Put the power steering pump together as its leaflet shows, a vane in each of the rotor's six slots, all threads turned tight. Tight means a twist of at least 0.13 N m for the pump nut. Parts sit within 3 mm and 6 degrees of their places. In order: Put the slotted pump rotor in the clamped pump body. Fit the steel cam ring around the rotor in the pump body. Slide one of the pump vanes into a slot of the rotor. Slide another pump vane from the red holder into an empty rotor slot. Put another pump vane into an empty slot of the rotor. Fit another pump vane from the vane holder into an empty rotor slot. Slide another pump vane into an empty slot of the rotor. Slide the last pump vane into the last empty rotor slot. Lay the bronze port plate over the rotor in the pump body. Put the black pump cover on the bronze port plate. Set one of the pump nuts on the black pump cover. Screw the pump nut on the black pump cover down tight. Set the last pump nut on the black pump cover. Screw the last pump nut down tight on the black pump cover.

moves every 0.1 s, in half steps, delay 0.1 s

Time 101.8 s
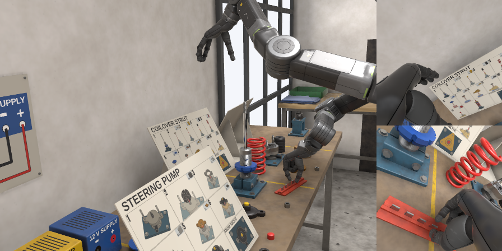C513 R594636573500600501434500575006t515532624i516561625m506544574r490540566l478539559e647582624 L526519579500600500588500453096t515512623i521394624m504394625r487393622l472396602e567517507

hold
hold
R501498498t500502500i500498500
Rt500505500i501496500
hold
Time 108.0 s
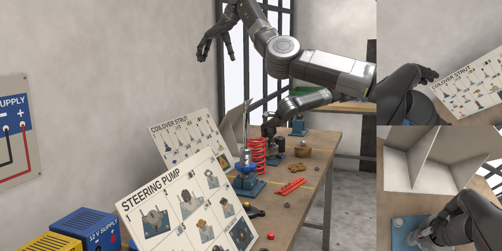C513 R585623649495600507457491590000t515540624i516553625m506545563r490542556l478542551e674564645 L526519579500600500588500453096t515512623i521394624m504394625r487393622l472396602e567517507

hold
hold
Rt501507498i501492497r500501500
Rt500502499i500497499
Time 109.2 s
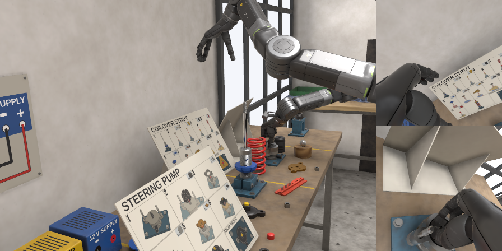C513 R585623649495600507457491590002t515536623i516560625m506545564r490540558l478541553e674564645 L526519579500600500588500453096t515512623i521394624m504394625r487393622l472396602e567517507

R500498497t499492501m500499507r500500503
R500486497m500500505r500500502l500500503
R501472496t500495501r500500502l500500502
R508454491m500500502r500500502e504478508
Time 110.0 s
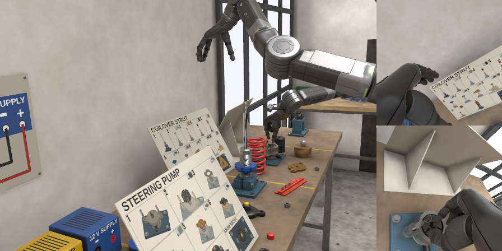C513 R590614644496600507456492589005t515531624i516559624m507543573r490540565l479539559e677560647 L526519579500600500588500453096t515512623i521394624m504394625r487393622l472396602e567517507

R546516393497490497500t500507498i500494498m500500497r500500497l500500498
R522526378497488497500t500500501i499503501m500500501r500500501l500500501e469526487
R501530369497488497500t500498501r500500501l500500501e442536479
R488534363497486497500m500500502e423546468
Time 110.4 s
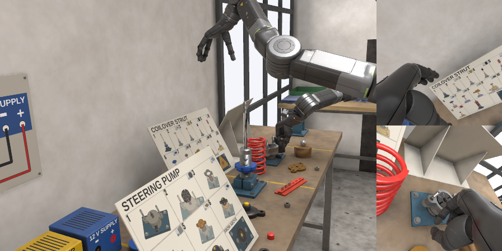C513 R598618624497600505450494586001t515534624i516558625m507543573r490540565l479539559e678563646 L526519579500600500588500453096t515512623i521394624m504394625r487393622l472396602e567517507

R487534362498486499500e419554457
R488534363498488499500e415554449
R487532365498488499500e416554439
R487534362498488499500e415554430
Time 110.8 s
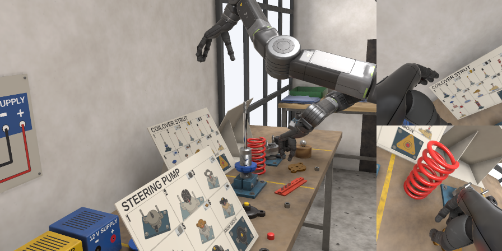C513 R595625598497600503442496582005t515532624i515562626m507543574r490540566l479539560e663573638 L526519579500600500588500453096t515512623i521394624m504394625r487393622l472396602e567517507

R486532366498486499500e420550424
R485526379497488497500e433542427
R489518400494490495500e448532437
R494510438
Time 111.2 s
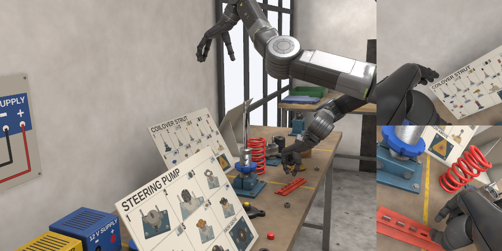C513 R592631574499600502436498577005t515532624i515562626m507543574r490540566l479539560e648583624 L525519579500600500588500453096t515512623i521394624m504394625r487393622l472396602e567517507

R500504474
hold
R502498501500500500500
hold
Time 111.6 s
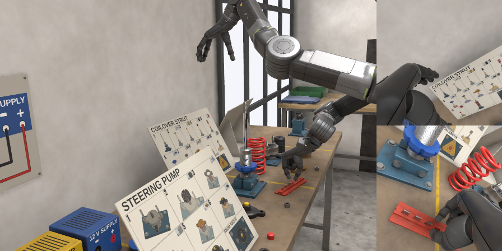C513 R592632568500600500434500576005t515532624i515562626m507543574r490540566l479539560e644585619 L526519579500600500588500453096t515512623i521394624m504394625r487393622l472396602e567517507

R497500500
R494506501
R492514501
R492520501
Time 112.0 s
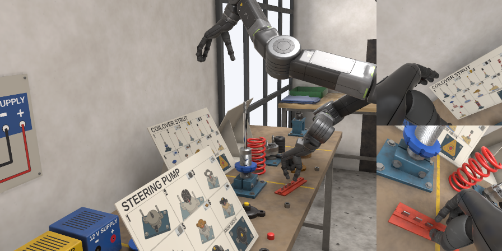C513 R591633568500600500434500576005t515532624i515562626m507543574r490540566l479539560e644585619 L525519579500600500588500453096t515512623i521394624m504394625r487393622l472396602e567517507

R494520501
R497516500
R498510499
R501504498
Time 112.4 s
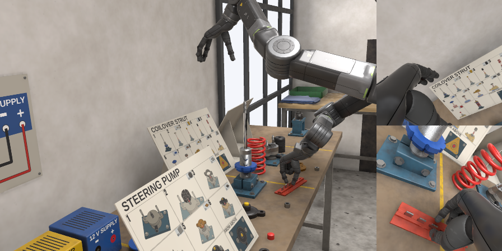C513 R590637569500600500434500576005t515532624i515562626m507543574r490540566l479539560e645586619 L526519579500600500588500453096t515512623i521394624m504394625r487393622l472396602e567517507

hold
hold
Rt500505500i501494500
hold
Ri501493500
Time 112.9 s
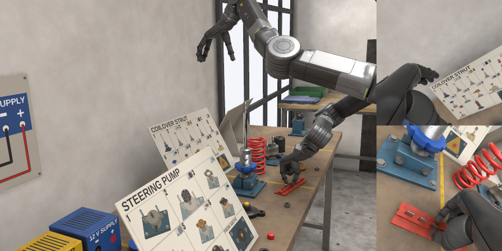C513 R590637569500600500434500576004t515533624i515561626m507543574r490540566l479539560e645587618 L526519579500600500588500453096t515512623i521394624m504394625r487393622l472396602e567517507

Rt500504500i501493499
Rt500504500
Rt500504500
Rt500503499i500496499
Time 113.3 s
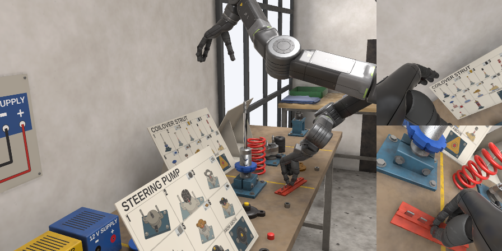C513 R590637569500600500434500576000t515538625i517553626m507543574r490540566l479539560e645587618 L526519579500600500588500453096t515512623i521394624m504394625r487393622l472396602e567517507

Rt500506497i501492497m500500498r500500498l500500498
Rt501510496i502487495m500500497r500500497
Rm500500497l501500497
R501492498t501511496i502489496m500500497r500500497l501501497
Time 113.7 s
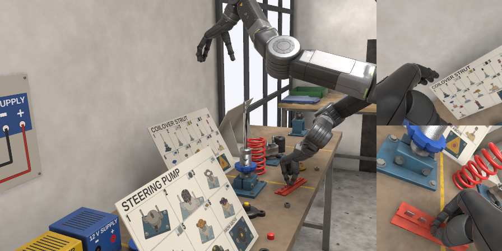C513 R590637569500600500434500576000t515538624i517552625m507543572r490540564l479539558e645587618 L525519579500600500588500453096t515512623i521394624m504394625r487393622l472396602e567517507

R501480498m500500497r500500497
R500468500m500500497l501500498
R499462502m500500497r500500497l500500498
R497468503e491482505
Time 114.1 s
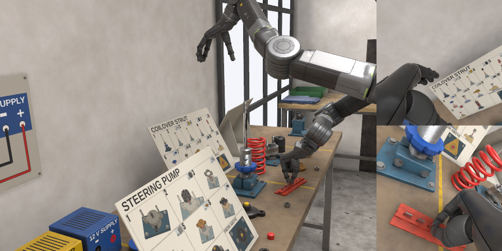C513 R590634569500600500434500576000t515539624i517552625m507543568r490540561l479540555e644586619 L526519579500600500588500453096t515512623i521394624m504394625r487393622l472396602e567517507

R499480502m500500497r500501497l500500498
hold
Rm500500497r500501498l500501498
R501498498
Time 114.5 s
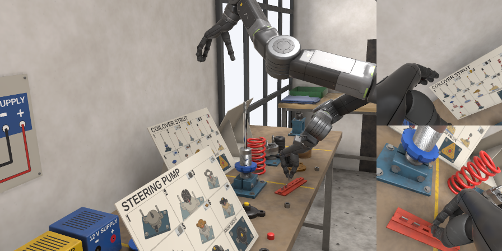C513 R590630569500600500434500576000t515539624i517552626m507543565r490541558l479540553e643583620 L526519579500600500588500453096t515512623i521394624m504394625r487393622l472396602e567517507

R502494501
R506478518501502498500m500502499r499501499l500501499
R513462541
R520452576503504497500
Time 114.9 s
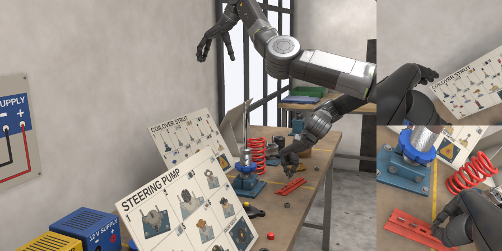C513 R590628571501600500435500576000t515539624i517552626m507545563r490541556l478541551e643583620 L525519579500600500588500453096t515512623i521394624m504394625r487393622l472396602e567517507

R526452604502506494500t502510497r500502499e555454571
R526454622502508494500e568446574
R524456626502508494500e575444569
R518460626502510494500e575446559
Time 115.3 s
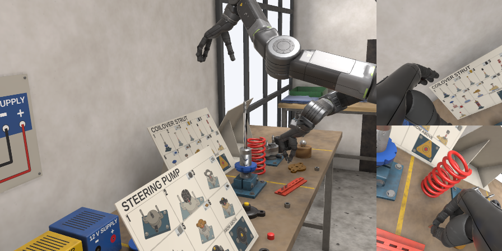C513 R595618595504600502439501579000t515539624i517552625m507545563r490543556l478542551e657572636 L526519579500600500588500453096t515512623i521394624m504394625r487393622l472396602e567517507

R514464628504512493500
R508470628504514493500
R503474629504514493500
R497480630502514494500
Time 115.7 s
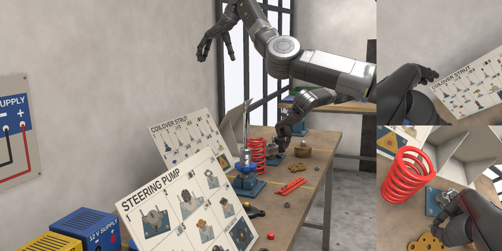C513 R597612620509600503446503584000t515539624i517552625m507545563r490543556l478542551e670564644 L526519579500600500588500453096t515512623i521394624m504394625r487393622l472396602e567517507

R491484630502514494500e536468516
R489490630504514495500e524472512
R486496624504514495500e512480507
R491512599503512497500
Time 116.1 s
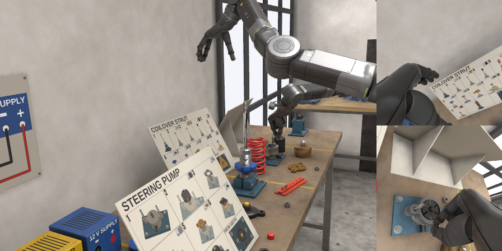C513 R595611642513599503453504588000t515539624i517552625m507545563r490543556l478542551e675559646 L526519579500600500588500453096t515512623i521394624m504394625r487393622l472396602e567517507

R491520570503508497500
R496526536
R498522512
R501514498
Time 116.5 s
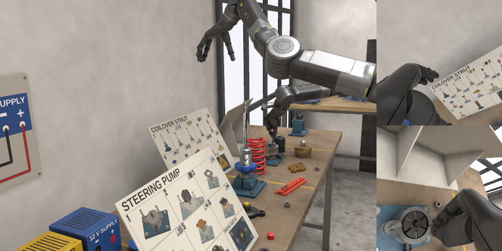C513 R593615655515599503457504590000t515539624i517552625m507545563r490543556l478542551e675559646 L526519579500600500588500453096t515512623i521394624m504394625r487393622l472396602e567517507

hold
hold
hold
R501506498500502500500
R501514498
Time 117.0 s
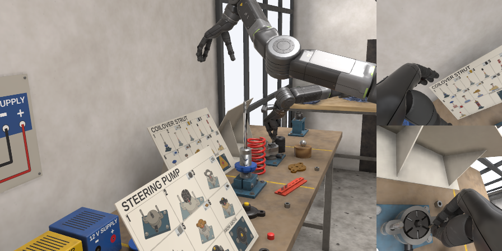C513 R593616655515599503457504590000t515539624i517552625m507545563r490543556l478542551e675560646 L526519579500600500588500453096t515512623i521394624m504394625r487393622l472396602e567517507

R504520498
R503516497
R501512498
R500508497
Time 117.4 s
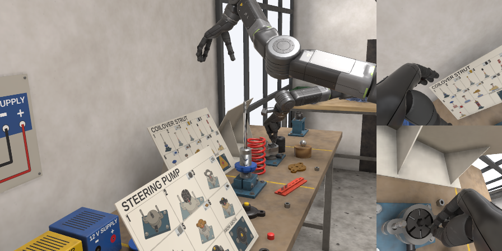C513 R594620655515599503458504591000t515539624i517552625m507545563r490543556l478542551e675561646 L526519579500600500588500453096t515512623i521394624m504394625r487393622l472396602e567517507

R500504497
R498502499
R496500499
R496500499
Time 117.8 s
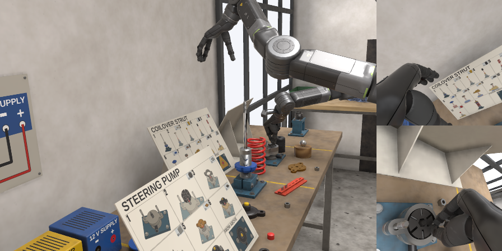C513 R593621655515599503458504591000t515539624i517552625m507545563r490543556l478542551e675562646 L526519579500600500588500453096t515512623i521394624m504394625r487393622l472396602e567517507

R497498497501500506500
R501498498503500513500
R507498498505500519500
R509498495507500524500
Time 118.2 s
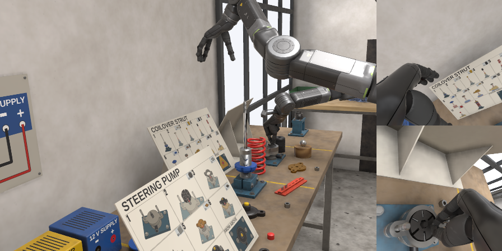C513 R593622656510599504458501591000t515539624i517552625m507545563r490543556l478542551e677563646 L526519579500600500588500453096t515512623i521394624m504394625r487393622l472396602e567517507

R509500495507500524500
R507502495505498519500
R507504495
R505504497502500504500
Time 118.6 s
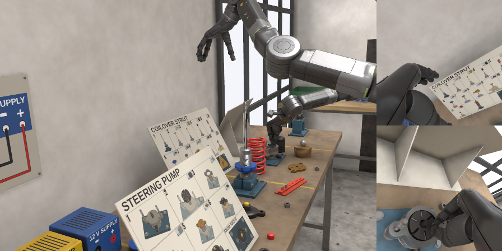C513 R593622655497600507458492590000t515539624i517552625m507545563r490543556l478542551e682563646 L526519579500600500588500453096t515512623i521394624m504394625r487393622l472396602e567517507

hold
R503504497
hold
hold
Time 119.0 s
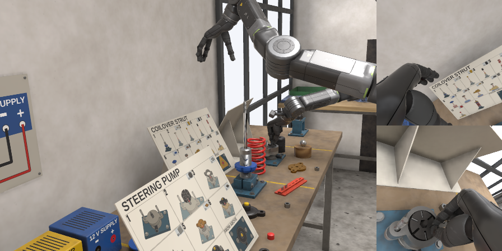C513 R594622655495600508458490590000t515539624i517552625m507545563r490543556l478542551e683563646 L526519579500600500588500453096t515512623i521394624m504394625r487393622l472396602e567517507

Rt501506498i501495498
Rt500499500i500499500
Ri500501500
Rt500498500i500501500
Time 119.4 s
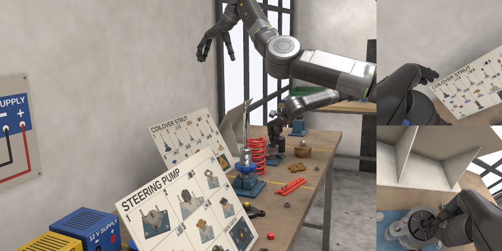C513 R594622655495600508458490590000t515538624i517553626m507545563r490543556l478542551e683564646 L526519579500600500588500453096t515512623i521394624m504394625r487393622l472396602e567517507

Rt500498500i500502500
Rt500498500i499505500
Rt500495500i498513500m500498503r500498504l500499503
Rt501494500i498516499m500499505
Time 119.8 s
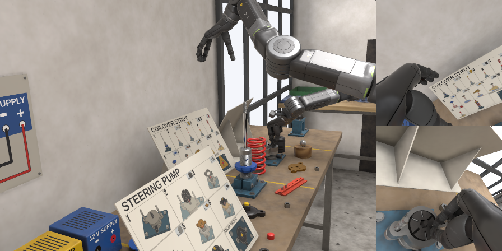C513 R594622655495600508458490590000t515535624i517551626m507545563r490543556l478542551e683564646 L526519579500600500588500453096t515512623i521394624m504394625r487393622l472396602e567517507

Rt500495500i499509499m500499510r500498507l501498506
Ri500502500m499500510r500500504l500499503
R504496501t500498500m499500508r500500504l500500503
R504482501i500497500m499501508r500500502l500500502e499486504
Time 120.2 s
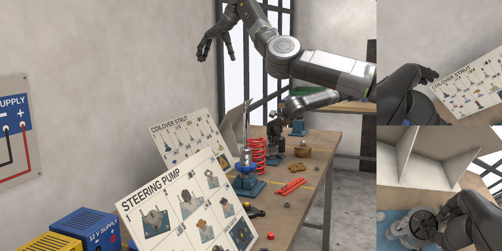C513 R593622655495600508458490590009t515530624i515564625m506543571r490541562l478540556e683564646 L526519579500600500588500453096t515512623i521394624m504394625r487393622l472396602e567517507

R504464495498500499500t499500500m500502507r500500502
R502448481t500503500m500501502r500500502
R507452451498498499500t500504499i500496499m500500497r500499502l501499501
R510466418498498499500t500502500i500501500m500499495l501499502
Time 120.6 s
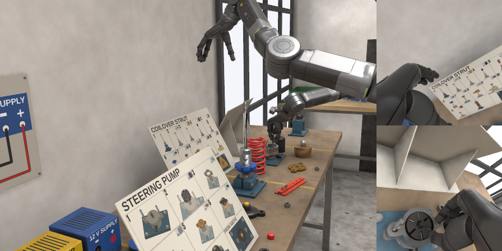C513 R594616653496600508458491590007t515530624i515561626m506544579r490541565l478540558e683560647 L526519579500600500588500453096t515512623i521394624m504394625r487393622l472396602e567517507

R513488386497496497500i500501500m500500498l501500501
R511502370497492497500m500500498e462520490
R508512361497490497500m500500499e450528485
R502518359497488497500e437536476
